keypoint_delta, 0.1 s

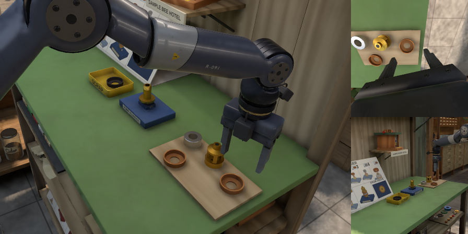R 176 466 524, -1 100 1, 79 1 -61, 75. Base. Camera 1436, 4 58 82, 100 -7 0

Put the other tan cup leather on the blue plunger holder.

R500530499500500499500499499 B500500500
